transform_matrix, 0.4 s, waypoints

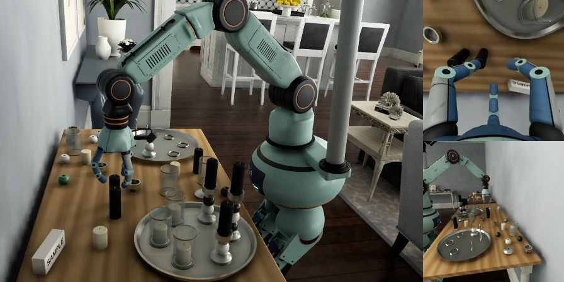R 530 186 150, -1 -1 -100, 49 87 -1, 54, tips 0 -35 147, 30 18 147, -30 18 147. Base. Camera 521 1090 650, -24 -89 -39, -97 22 9
matrix: -0.869 0.494 -0.011 0.530 0.494 0.869 -0.008 0.186 0.006 -0.012 -1.000 0.150; gripper: 0.054; thumb: 0.000 -0.035 0.147; index: 0.030 0.018 0.147; middle: -0.030 0.018 0.147
base: 0.000 0.000 0.000

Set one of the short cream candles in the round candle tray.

matrix: -0.865 0.502 -0.002 0.571 0.502 0.865 -0.007 0.269 -0.001 -0.007 -1.000 0.101
